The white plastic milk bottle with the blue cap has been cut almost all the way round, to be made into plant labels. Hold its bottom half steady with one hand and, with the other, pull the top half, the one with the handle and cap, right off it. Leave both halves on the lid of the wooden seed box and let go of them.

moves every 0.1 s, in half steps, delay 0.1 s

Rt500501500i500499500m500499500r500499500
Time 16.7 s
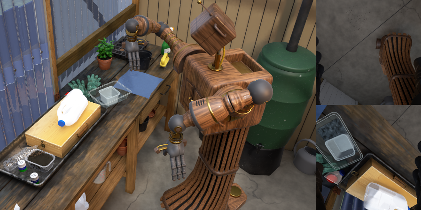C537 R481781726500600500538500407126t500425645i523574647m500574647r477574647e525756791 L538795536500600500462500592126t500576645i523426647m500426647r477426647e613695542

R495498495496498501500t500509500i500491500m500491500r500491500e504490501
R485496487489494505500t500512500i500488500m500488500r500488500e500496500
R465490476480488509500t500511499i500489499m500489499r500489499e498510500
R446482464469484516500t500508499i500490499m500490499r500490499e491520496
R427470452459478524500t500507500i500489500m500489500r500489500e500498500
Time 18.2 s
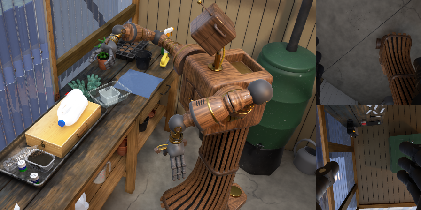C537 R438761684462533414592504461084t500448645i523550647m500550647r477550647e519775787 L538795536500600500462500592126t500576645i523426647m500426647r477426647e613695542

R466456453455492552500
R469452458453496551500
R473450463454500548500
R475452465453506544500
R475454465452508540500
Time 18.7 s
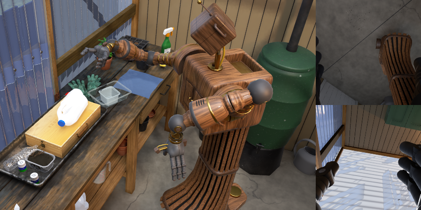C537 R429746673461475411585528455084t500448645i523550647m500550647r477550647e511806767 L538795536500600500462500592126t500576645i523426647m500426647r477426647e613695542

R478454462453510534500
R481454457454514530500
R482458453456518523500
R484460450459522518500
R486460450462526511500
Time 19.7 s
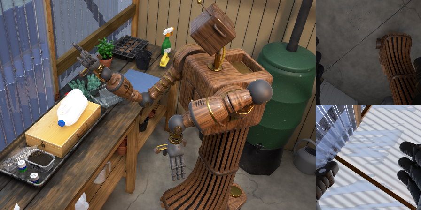C537 R420726652449421465549507413084t500448645i523550647m500550647r477550647e507830700 L538795536500600500462500592126t500576645i523426647m500426647r477426647e613695542

R494500499498516492500
R490504502498516492500
R490504502498516492500
R494500499500514490500
R496500499502514489500 L500500500
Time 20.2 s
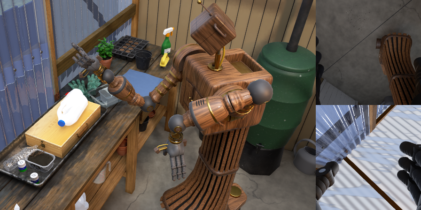C537 R417726651437426477533501406084t500448645i523550647m500550647r477550647e510829688 L538795536500600500462500592126t500576645i523426647m500426647r477426647e613695542

R496502499502512489500
R488512501504518485500
R472538505516532471500
R462562505525540459500
R458584504534542453500
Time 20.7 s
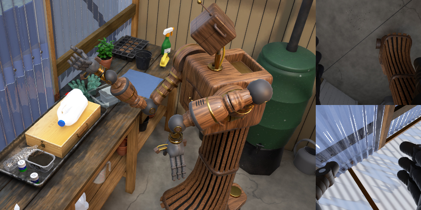C537 R410735652418444488510507401084t500448645i523550647m500550647r477550647e514829680 L538795536500600500462500592126t500576645i523426647m500426647r477426647e613695542

R460600506542538451500
R466612506547532447500
R473618507551526446500
R483620506553520446500
R493622506555514446500
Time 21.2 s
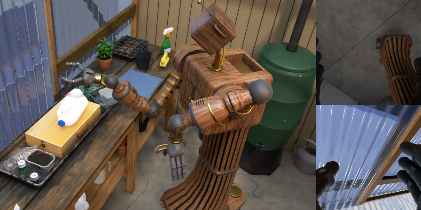C537 R402768653400493500497551414084t500448645i523550647m500550647r477550647e518830675 L538795536500600500462500592126t500576645i523426647m500426647r477426647e613695542

R506622507555508446500
R514622507554502444500
R524618506554496444500
R534612506552492444500
R543604506546488445500
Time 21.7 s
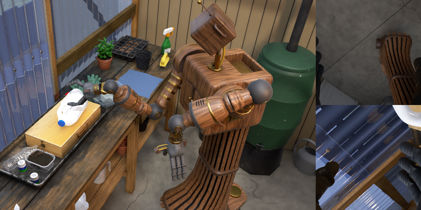C537 R407802655410542509533581452084t500448645i523550647m500550647r477550647e522831674 L538795536500600500462500592126t500576645i523426647m500426647r477426647e613695542

R547592505541486449500
R542574504535486457500
R536554504524486465500
R527536502517490475500
R517522502511494485500
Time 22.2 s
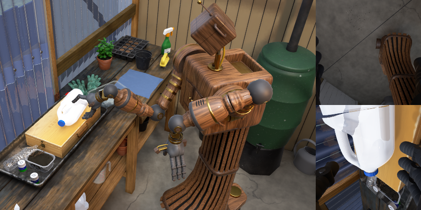C537 R418822657429569516566573482084t500448645i523550647m500550647r477550647e524832673 L538795536500600500462500592126t500576645i523426647m500426647r477426647e613695542

R508510500504498493500
hold
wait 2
R500498502
hold
R496502501
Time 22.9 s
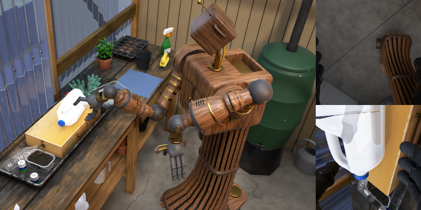C537 R419823657431571516569571484084t500448645i523550647m500550647r477550647e524832672 L538795536500600500462500592126t500576645i523426647m500426647r477426647e613695542

R490510502
R479518507
R469530509
R464536511
R462538511500500498500
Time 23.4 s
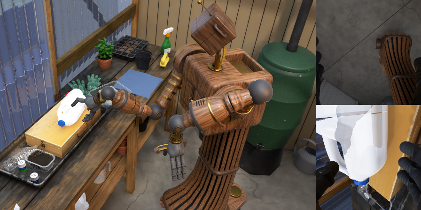C537 R414829658431571516569571484084t500448645i523550647m500550647r477550647e520832677 L538795536500600500462500592126t500576645i523426647m500426647r477426647e613695542

R464534511
R471528509
R479518505
R486512503
R492506502
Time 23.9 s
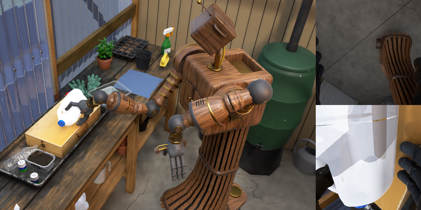C537 R405836660432571517569570483084t500448645i523550647m500550647r477550647e516831682 L538795536500600500462500592126t500576645i523426647m500426647r477426647e613695542

hold
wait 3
Rt500505500i500496500m500496500r500496500
Ri500495500m500495500r500495500
Rt500505500i500495500m500495500r500495500
Ri500495500m500495500r500495500
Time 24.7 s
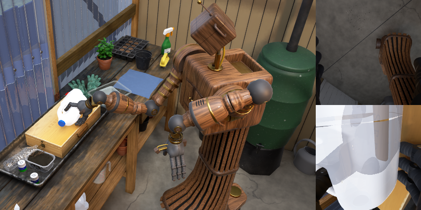C537 R405837660432571516569570484076t500452645i523546647m500546647r477546647e516831682 L538795536500600500462500592126t500576645i523426647m500426647r477426647e613695542

Rt500497500i500495500m500495500r500495500
Ri500495500m500495500r500495500
Ri500500501m500495500r500495500
Ri500501500m500495500r500495500
Rt500503500i500500499m500499500r500499500
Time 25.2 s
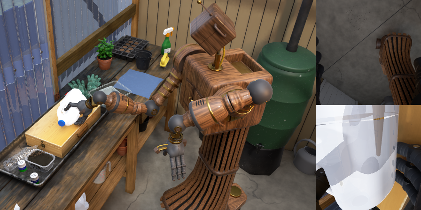C537 R405837660432571516569570483074t500449645i523543647m500541647r477541647e516831682 L538795536500600500462500592126t500576645i523426647m500426647r477426647e613695542

Rt500512500i500495499m500497500r500497500
Rt500521499i500490499m500493499r500493499
Rt500526497i500488499m500488498r500488498
Rt500523497m500487498r500487498
Rt500523497i500487499m500485498r500485498
Ri500487499
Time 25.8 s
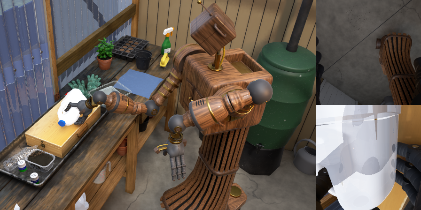C537 R405837660432571516569570484066t500455645i523539646m500539646r477539646e516831682 L538795536500600500462500592126t500576645i523426647m500426647r477426647e613695542

hold
hold
R500488500 L500494498503502505500t500496500i500504500m500504500r500504500
R500474500 L495488495505504513500t500494502i500503501m500503501r500503501
R501450498 L491482490510506524500t500480505i500510503m500510503r500510503
R502434493496504499500 L487478489514508534500t500494502i500503501m500503501r500503501
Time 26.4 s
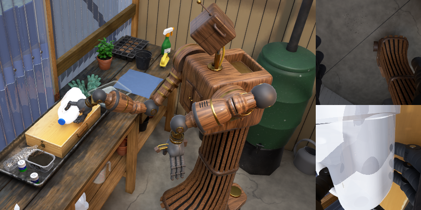C537 R404832661432571516570570483063t500456645i523537646m500537646r477537646e514830681 L536792535490599505465492593121t500569647i523430648m500430648r477430648e622702536

R503436479485510496500 L481482496517510535500t500480504i500510503m500510503r500510503
R504448466475514492500 L476490504518512533500t500503499i500498499m500498499r500498499
R502456465471516491500 L473494509518512531500t500488501i500506501m500506501r500506501
R503458462468520487500 L472504519519512528500t500505498i500497499m500497499r500497499
R510458454465524484500 L473518533525514525500t500512496i500495498m500495498r500495498
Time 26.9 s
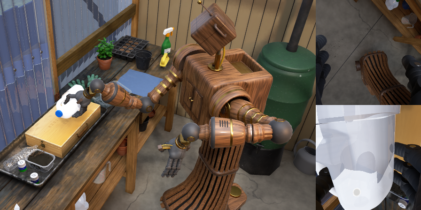C537 R405817652440579508570558459063t500456645i523537646m500537646r477537646e505819676 L529790537462589524482467592103t500557649i523437649m500437649r477437649e638734521

R514456447461528483500 L476528539526514522500
R517456442456532482500 L480532538525512519500e492656475
R518460438455534482500 L481532540524512515500e491620490
R514470439453538483500 L483532541524510513500e491562498
R513480443453540485500 L485530539524508513500e502524500
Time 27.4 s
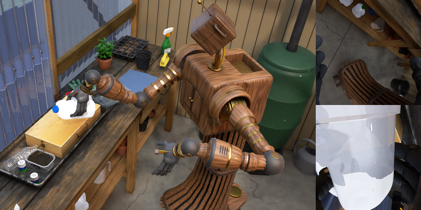C537 R410807635454588490557521421063t500456645i523537646m500537646r477537646e499807670 L523798548452572549500444583122t500570645i523431647m500431647r477431647e637765516

R510488448457538486500 L477526524525506519500e497562503
R509490453462532487500 L466524502524502523500
R508494465473524490500 L454524480520498524500
R505498476482516494500 L449520467515496521500
R502498483486512493500 L446520466513494519500
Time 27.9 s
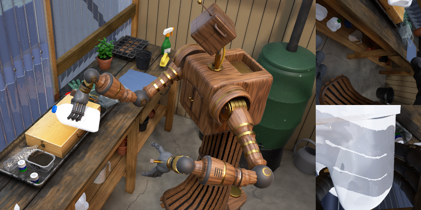C537 R412805623458587475534489406063t500456645i523537646m500537646r477537646e498805668 L513805547440550563514429569123t500571645i523430647m500430647r477430647e631795520

R502498489488510495500 L441522467511492518500
R502496493491506496500 L432528467512492516500
R504498493493504498500 L426534468512494514500
R501498494496504499500 L417538481513496511500
R500500498 L407542498512500507500
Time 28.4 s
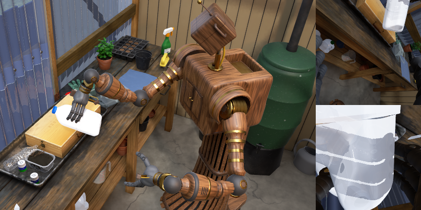C537 R413804620459587470527480406063t500456645i523537646m500537646r477537646e498805668 L493813539431533565521424561123t500571645i523430647m500430647r477430647e608820533

L400542522511504503500
L399536549513508501500
L404528571512512499500
L411520583510516498500
R502498500 L422512593508520498500
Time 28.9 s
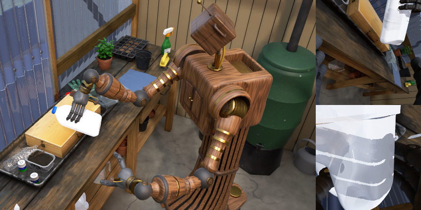C537 R413804620459587470527480406063t500456645i523537646m500537646r477537646e498805668 L466823554438523575528417549123t500571645i523430647m500430647r477430647e574828552

L430504603507522496500
L438498610505522497500
L447492614503524497500
L455488612501524498500
L464486607501524498500
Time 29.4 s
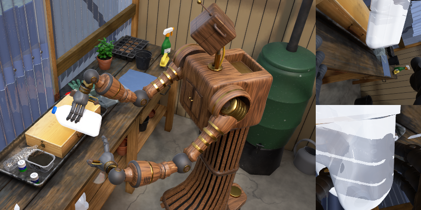C537 R413804620459587470527480406063t500456645i523537646m500537646r477537646e498805668 L449822585458520588536414537123t500571645i523430647m500430647r477430647e551821569

L474484597501522498500
L484484580500518498500
L490488560500514500500
L495492538500508500500
L499494521500504500500
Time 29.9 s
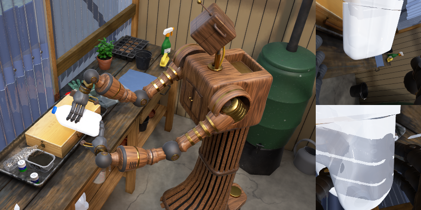C537 R413804620460587470527480406063t500456645i523537646m500537646r477537646e498805668 L445819605473520594540413530123t500571645i523430647m500430647r477430647e541815579

L500496508
hold
L500500500
hold
Rt500521497m500489499r500489499 L499500504
L498502511
L495506524498498500500
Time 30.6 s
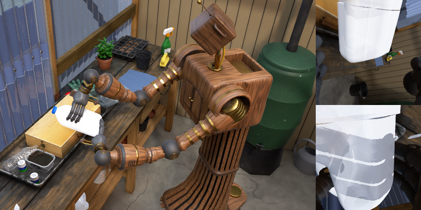C537 R413804620460587470527480406063t500456645i523537646m500537646r477537646e498805668 L444819607473520594540413529123t500571645i523430647m500430647r477430647e541815580

L489512540499498502500
L488512550499496502500
L486514553499496502500
L487514548499496504500
L491510539
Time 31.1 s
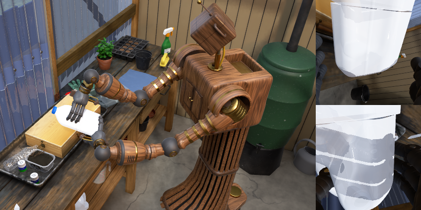C537 R413804620460587470527480406063t500456645i523537646m500537647r477537646e498805668 L441822619470520593541415532123t500571645i523430647m500430647r477430647e541817589

L493508529
L495506520500498500500
L497502513
hold
hold
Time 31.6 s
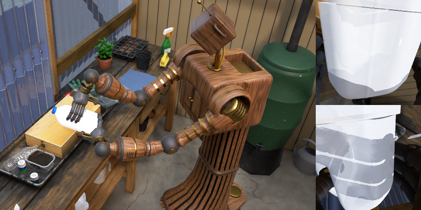C537 R413804620460587470527480406063t500456645i523537646m500537647r477537646e498805668 L439824625469520593541415533123t500571645i523430647m500430647r477430647e540818592

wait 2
Rt500525496i500488498m500488498r500488498 Lt500497500i500502500m500502500r500502500
Rt500533492i500484497m500483497r500483497 Lt500495500i500504500m500504500r500504500
Rt500534492i500483497m500482497
Rt500536490i500480496m500479496r500479496 Lt500497499i500504499m500504499r500504499
Lt500498499i500504499m500504499r500504499
Lt500498500i500504500m500504500r500504500
Lt500497500i500505500m500505500r500505500
Lt500497500i500505500m500505500r500505500
Lt500496500i500505500m500505500r500505500
Lt500501500i500505500m500501500r500505500
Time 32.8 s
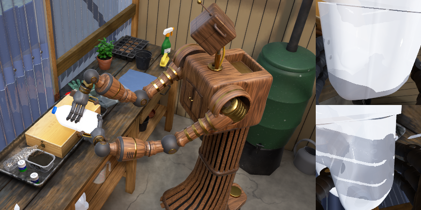C537 R413804620460587470527480406062t500457644i523537646m500537647r477537646e498805668 L439824625469520593541415533104t500564645i523442646m500442646r477444647e540818592

Li500500501r500505500
Li500499500r500505500
Lt500493501i500503500m500503500r500502500
Lt500478502i500511501m500510501r500509501
Lt500464500i500518501m500517501r500516501
Lt500460498i500522500m500521501r500521500
Lt500463498m500521501r500521500
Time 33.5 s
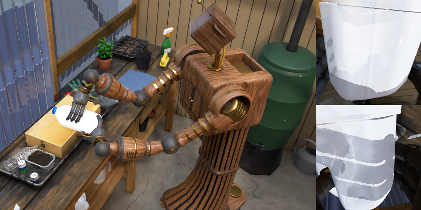C537 R413804620460587471526480406062t500457644i523537646m500537647r477537646e498805668 L439824625469520593542415533095t500558646i523445647m500445647r477447647e540818592

R498496500 Lt500463497i500522500m500522500r500522499
R494494499
R485490497 L502500500t500465496
R478484495500500500500
R470478495
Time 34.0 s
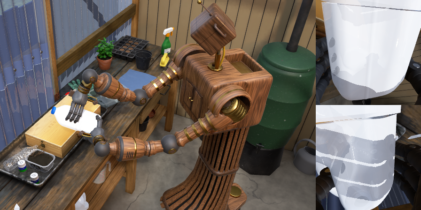C537 R410803620460587471526480406062t500457644i523537646m500537647r477537646e496801668 L439824625469520593541415533090t500555645i523447647m500447647r477450647e540818592

R470482495
R472482494
R472480494
R472480494
R472480494
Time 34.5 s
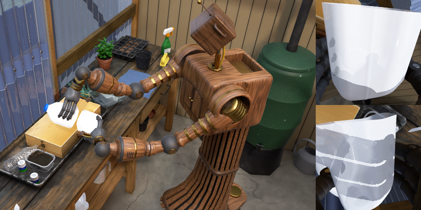C537 R402798618460587471526480406062t500457644i523537646m500537647r477537646e491791669 L439824625469520593541415533090t500555645i523447647m500447647r477450647e541818592

R472482494
R472482494
R479486497
R487490499
R494494499
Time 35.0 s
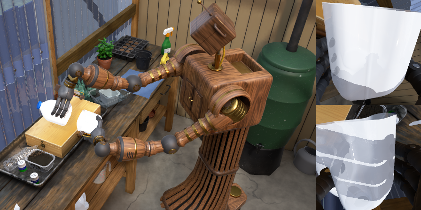C537 R395794617460587471526480406062t500457644i523537646m500537647r477537646e487780669 L439824625469520593541415533090t500555645i523447647m500447647r477450647e540818592

hold
R502498500
hold
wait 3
R502496500
hold
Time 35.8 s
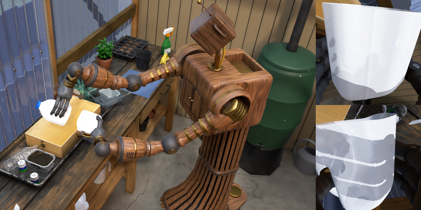C537 R395794617460587471527480406062t500457644i523537646m500537647r477537646e487780669 L439824625469520593541415533090t500555645i523447647m500447647r477450647e540818592

hold
hold
R494502501498508500500
R489506505494518501500
R480512509488530503500
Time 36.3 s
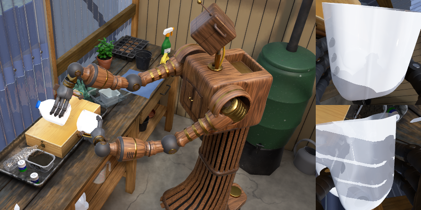C537 R394794617458586471522479405062t500457644i523537646m500537647r477537646e487780669 L439824625469520593541415533090t500555645i523447647m500447647r477450647e540818592

R472516511481542505500
R463520517475556506500
R458524521468564506500
R458522521463564507500
R462520522461564509500
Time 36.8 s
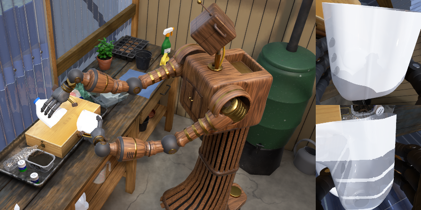C537 R383800622440577477473454416062t500457644i523537646m500537647r477537646e489787670 L439824625469520593541415533090t500555645i523447647m500447647r477450647e540818592

R471520526463562507500
R478522528462558505500 L500498500
R485524530461558501500 L496498499500498502500
R492524533463558499500 L488498495500494502500
R498526535463558499500 L479496491501490504500
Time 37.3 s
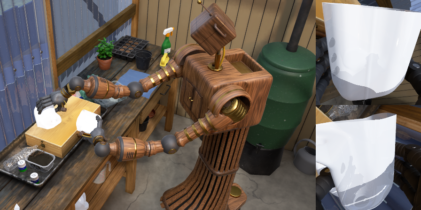C537 R376807630428569490438430465062t500457644i523537646m500537647r477537646e491795672 L438824624467520592541415533090t500555645i523447647m500447647r477450647e540818592

R505528538464560496500 L468494487501486506500
R512530542466562494500 L458494481503482505500
R517528543466562494500 L453494474504478507500
R517530543468562495500 L450494471504474507500
R516528541471560499500 L452496471503474505500
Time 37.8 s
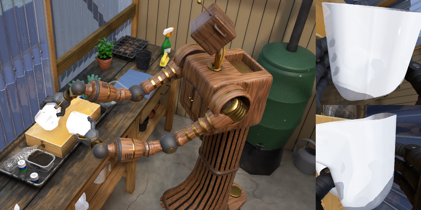C537 R379815642431572509433431528062t500457644i523537646m500537647r477537646e493800673 L426823618449515585540417538090t500555645i523447647m500447647r477450647e538815590

R517530535475554500500 L456496470501476506500
R516530531478546503500 L460498471499478506500
R512534524483536504500 L467500475501482504500
R509542518488526503500 L474498479500486502500
R504542509496514501500 L484498483500488502500
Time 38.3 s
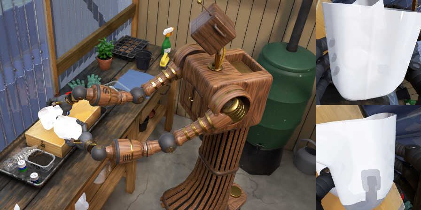C537 R383825650435573522453439564062t500457644i523537646m500537647r477537646e495805674 L415822610434512574535418544090t500555645i523447647m500447647r477450647e536812588

R503538503 L491500490500492502500
R502528500 L497500497
R502516500
R502506500
hold
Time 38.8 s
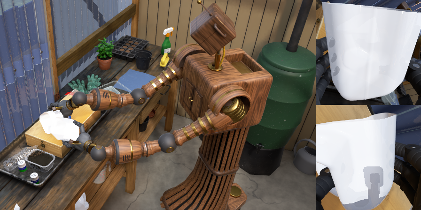C537 R383832650436573523454439565062t500457644i523537646m500537647r477537646e496807674 L414823609431511572535418546090t500555645i523447647m500447647r477450647e537812588

R500498500
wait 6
Rt500518498i500489499m500489499r500489499
Rt500499500i500499500m500499500r500499500
Rt500499500i500501500m500501500r500501500
Rt500498500i500503500m500503500r500503500
Rt500498500i500504500m500504500r500504500
Rt500494500i500509500m500510500r500510500
Rt500491500i500511500m500511500r500511500
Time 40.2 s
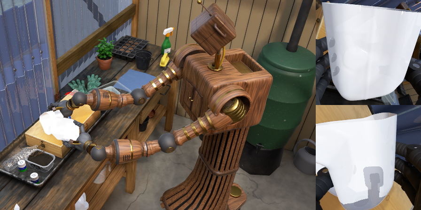C537 R383832650436573523454439565071t500453644i523541647m500541647r477541647e496806674 L414823609431511572535418546090t500555645i523447647m500447647r477450647e537812588

Rt500493500i500508500m500508500r500508500
Rt500498501
hold
R506494499t500502500
R512488497
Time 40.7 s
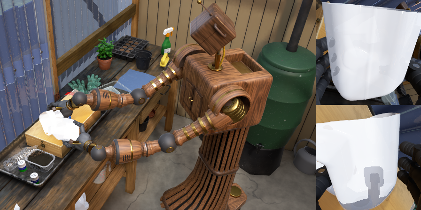C537 R383832650436573523454439565086t500447645i523550647m500550647r477550647e496807674 L414823609431511572535418546090t500555645i523447647m500447647r477450647e537812588

R523474492
R536460487
R540454486 L502496500
R538456487
R529470491
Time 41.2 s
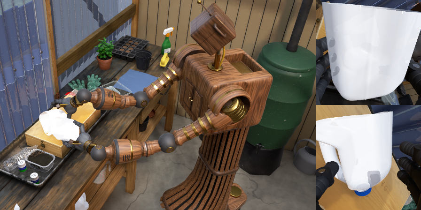C537 R391823648435573523454439565085t500448645i523550647m500550647r477550647e501810670 L414822609432511572535418546090t500555645i523447647m500447647r477450647e537812588

hold
R500498500
hold
hold
R506484499495500497500
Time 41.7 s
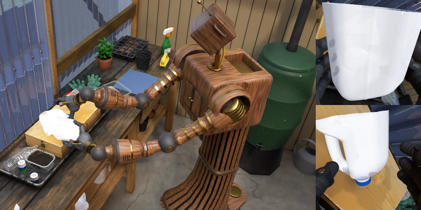C537 R393820647436573523454439565085t500448645i523550647m500550647r477550647e501810670 L414822609431511572535418546090t500555645i523447647m500447647r477450647e537812588

R510466500491500496500
R516444498485498496500
R524428496479496491500
R532412494477492489500
R540406488476488487500
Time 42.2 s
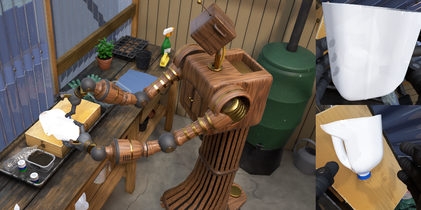C537 R398806646440579511449451571085t500448645i523550647m500550647r477550647e498806671 L414822609432511572535418546090t500555645i523447647m500447647r477450647e537812588

R546418468471486484500
R545442446467486481500
R531482425466490477500
R520518413470496477500 L500500500
R514532421474500478500
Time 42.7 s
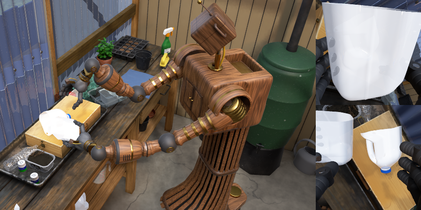C537 R409793631454587481436483575085t500448645i523550647m500550647r477550647e494798669 L414822609431511572535418546090t500555645i523447647m500447647r477450647e537812588

R513528435479502480500
R512520458485502487500
R508510475490502492500
R505504488
hold
